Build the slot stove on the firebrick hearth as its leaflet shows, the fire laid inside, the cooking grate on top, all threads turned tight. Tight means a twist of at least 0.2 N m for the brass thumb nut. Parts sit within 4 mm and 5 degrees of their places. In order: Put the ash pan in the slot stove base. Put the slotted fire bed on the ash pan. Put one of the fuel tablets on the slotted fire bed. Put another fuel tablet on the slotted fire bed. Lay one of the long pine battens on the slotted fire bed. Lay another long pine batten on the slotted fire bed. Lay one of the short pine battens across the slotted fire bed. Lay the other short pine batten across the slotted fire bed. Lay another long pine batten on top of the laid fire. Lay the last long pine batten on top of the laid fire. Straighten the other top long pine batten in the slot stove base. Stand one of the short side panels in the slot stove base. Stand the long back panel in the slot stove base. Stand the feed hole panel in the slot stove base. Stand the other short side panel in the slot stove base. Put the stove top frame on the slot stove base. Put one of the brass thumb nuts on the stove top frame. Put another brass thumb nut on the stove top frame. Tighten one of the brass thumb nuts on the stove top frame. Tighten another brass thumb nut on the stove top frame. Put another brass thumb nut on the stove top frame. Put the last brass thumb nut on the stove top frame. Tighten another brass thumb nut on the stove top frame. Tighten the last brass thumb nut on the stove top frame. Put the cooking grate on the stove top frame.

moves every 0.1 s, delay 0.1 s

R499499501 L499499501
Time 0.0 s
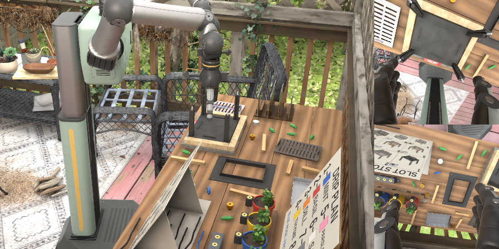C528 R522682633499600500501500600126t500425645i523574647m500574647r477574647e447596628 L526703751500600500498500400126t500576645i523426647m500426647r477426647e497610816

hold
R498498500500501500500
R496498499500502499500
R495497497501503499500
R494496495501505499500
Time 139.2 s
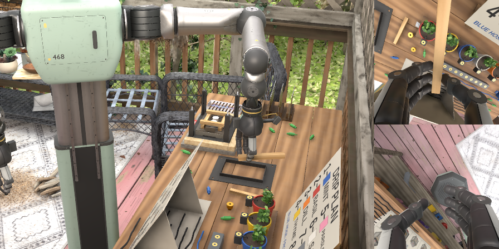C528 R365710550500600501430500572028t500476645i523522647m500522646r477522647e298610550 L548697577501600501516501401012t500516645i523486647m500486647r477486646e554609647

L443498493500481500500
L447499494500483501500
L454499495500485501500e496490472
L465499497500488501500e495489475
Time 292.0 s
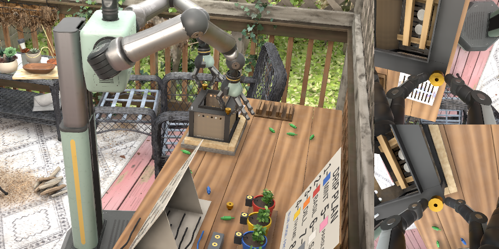C528 R547725715494599515590512457026t500477644i523602629m500521646r477602630e505613655 L523725780505599486400506504025t500522645i523398630m500480647r477400631e481638850

Rt500504499i500499501m500492498 L499499498500497500500t500487495i500504503m500519492r500501501
Rt500513495i500495504m500479491r500497502 Lt500487495i500506505m500520492r500505504
Rt500522490i500494505m500468482r500494505 Lt500487495i500506505r500507506
R499499498500502501500t500520491i500494505m500472485r500492507 L499498499500502499500t500486495i500506505m500520492r500508506
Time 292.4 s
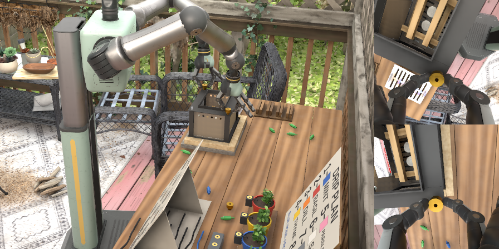C528 R547725715495599515595510469020t500479644i523601630m500517646r477601630e505612655 L523726780505599486400504491019t500520644i523401632m500483646r477402633e481638850

R498499498499520503500t500521491i500494505m500472486r500494505 L499498499501520497500i500506505r500507505
R498499498498543506500i500494505r500495503 L499498498502543494500i500507505m500519492r500505504
R498499498498554508500i500493505m500471486r500496503 L499498498503554492500t500487495i500507504r500504503e501495499
R498498498498558509500i500493504 L499498498503558491500
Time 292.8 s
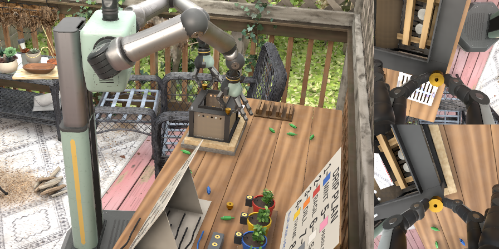C528 R547725715495599515580513441018t500480644i523594636m500516645r477592638e506614653 L523726780505599486403508522019t500519644i523407638m500483646r477410639e481638850

R497498499497558509500 L498498498503559491500t500488496i500506503m500518493r500501500
R497499499497557509500i500495503m500472487 L498499498503558491500i500507504e502496497
R497499500498558509500i500493504 L498499498503558491500t500489496i500507504m500517493
R497498500498558508500 L498499498503557491500i500506503
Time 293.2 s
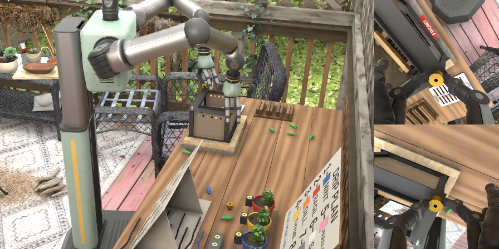C528 R547725714495599515494514401018t500480644i523586641m500516645r477589640e509623647 L523725780505599486466515593019t500519644i523417643m500483647r477415642e481636849

R497499500498558509500t500519492i500496502m500473487r500499500 L498499498503559491500m500516493e501498499
R497499500498557509500 L498499498502558491500t500490497i500503501
R497499500498557509500t500518493i500498501m500474488 L498499498503558491500e500496500
R498499501497558508500i500498501m500475488r500496502 L498499499503558491500
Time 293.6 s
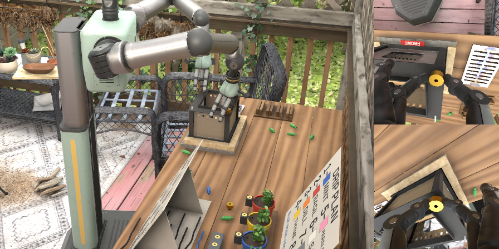C528 R546725714495599515426506433018t500481644i523581644m500516645r477588640e510629645 L523726780505599486542511590019t500519644i523421645m500483646r477416643e481635849

R498499501497558509500t500517493r500494503 L498499499503558492500e502495497
R498499501498558509500t500516494m500475489r500494503 L498499499503558492500
R498499501498558509500t500515494i500499500m500476489r500495503e502508501 L498499499503559491500m500514495r500495497
R498499501497558509500t500514495r500495502e501502503 L498499500503558491500
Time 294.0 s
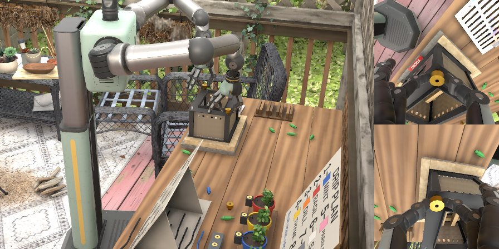C528 R546725714495599515401493514018t500482644i523580645m500517646r477583643e511636643 L523726780505599486597499526019t500520645i523423645m500484646r477416643e481634849

R498499501497559509500t500513495i500499500m500477489e501499506 L499499500503559491500
R499499501498557509500t500512496i500499500m500478490e501501503 L499499500503557491500
R499499501498558509500t500511496e501500504 L499499499503558491500t500488495
R499499501498559509500e501502503 L500499499503559491500m500513496
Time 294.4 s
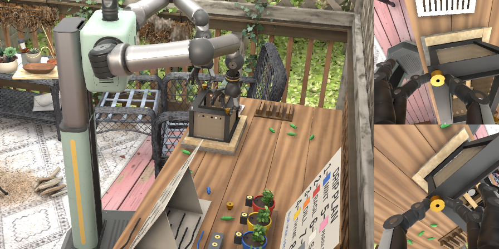C528 R546725715495599514448485584018t500482643i523578645m500518647r477578645e511636644 L523726780505599486582488443019t500521645i523423645m500484645r477412641e480632849

R500499501498557508500e500499502 L500499499503558491500
R500499501498557508500 L500499499503558491500t500487495
R500499500498558508500t500510497m500479491e501502502 L499499499502558491500e500496498
R500500500498558509500e501503502 L500499499502558491500
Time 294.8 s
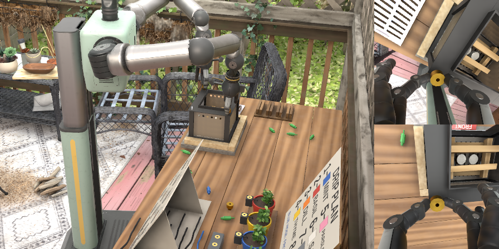C528 R546725715495599514544489589018t500482643i523578645m500517647r477578645e511636644 L523726780505599486495487401019t500520645i523423645m500484646r477411640e481630848

R500499500498558508500e500499501 L499499499503558491500
R500499499498557508500t500509497m500483493 L499499499503556491500t500489496m500512496
R500499498498538506500t500504499m500493498 L499499499502538494500t500496499m500505499
R499499498t500501499m500501500 L499498499t500501500m500501500
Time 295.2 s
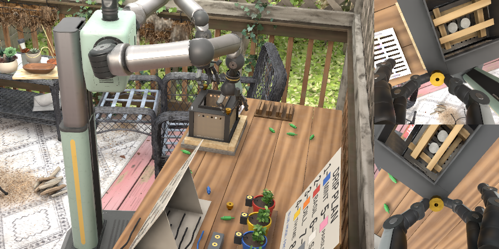C528 R546725715495599515593500536019t500480644i523578645m500517646r477578645e511637644 L523726780506599486428494431019t500520645i523423645m500483646r477411640e480628847

R499498499501485497500t500500499e499493502 L499497499499485503500m500500499
R499497499503461493500t500500499m500501500 L499497499497460506500t500501500m500500499
R499497499503449492500m500501500 L498498499497449507500t500501500m500500499e501502500
R498498499502446492500t500499500m500502500 L498499499497446508500t500502500m500498500
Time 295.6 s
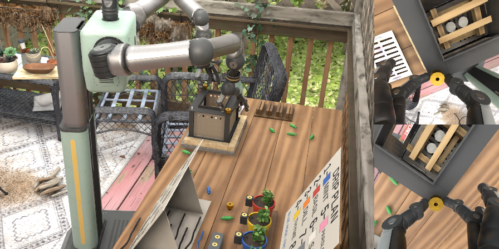C528 R547725715495599515582496557024t500478644i523578645m500519647r477578645e511634644 L523725780505599486447491415024t500522645i523423645m500481646r477411640e480629848

R499499500503446492500t500498500m500503500 L499499499497446508500t500504500m500497500
R499500500503446492500e497486507 L499499500497446508500t500503500e502503500
R499499499503446492500 L498499499497446508500i500493497r500496497
R498498499503447492500 L498499498497447508500i500486492m500498500r500491494
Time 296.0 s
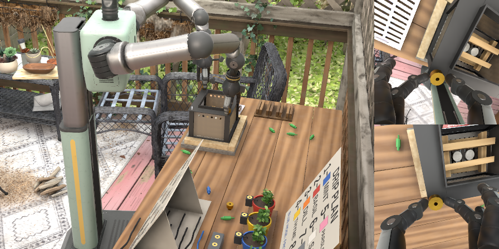C528 R547725715495599515514486598028t500476644i523578645m500522647r477578645e510627646 L523725780505599486527485405029t500525645i523422645m500478646r477411640e480631849

R498499499503446492500e496485508 L498499499498446508500i500486492
R498499499502446492500i500512494m500501500r500511494 L499499499498446508500i500487491r500495496e502500499
R499499498502446492500i500514492r500514492 L499499498497446508500i500489492r500492494
R499499499503447492500i500517490r500518489 L499499498497447508500i500491494
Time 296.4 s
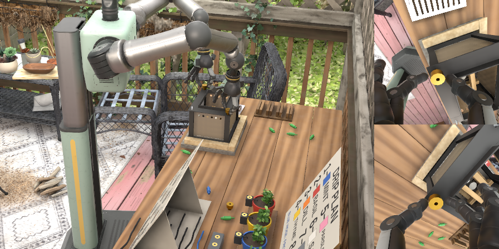C528 R546725715494599514445485582029t500476644i523579644m500522647r477580644e508622649 L523725780505599486583488446031t500526645i523409637m500477646r477404635e480632849

R499499499503446492500t500499501i500514491r500514491 L499499499497446508500r500494495
R498500498503446492500i500511492r500511493 L499499499497447508500i500496497e502502498
R498499498503446492500i500507495r500506495e498495503 L499499499498447508500i500498498
R499499498503447492500r500503497e501502499 L499499499498446508500
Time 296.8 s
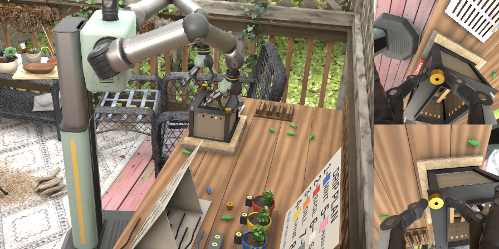C528 R546725715494599514402492516030t500475645i523599632m500523647r477599632e506616652 L523725780505599485597499523031t500526645i523399631m500477646r477398629e480633849

R500499498503447492500i500503497r500502498e501502500 L499499498497446508500i500498498
R500500499503447492500i500502498e501501501 L499499498497447508500i500497497
R499499500503446492500e501503500 L499499499497446508500
R499499499503447492500e501502501 L499499499497447507500
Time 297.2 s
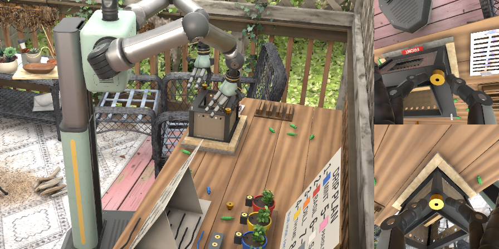C528 R546725715495599515421505439031t500475645i523602630m500523647r477599632e506616651 L523725779505599486549510587031t500526645i523400632m500477646r477397629e481634849

R499499498503446492500r500504497e500500501 L499499499497446508500
R499499499503446491500e501502501 L499499499497446508500
R499500499503446492500r500502498e501502501 L499499499497446508500
R499499499502447492500e501501502 L499499499497447508500i500496496
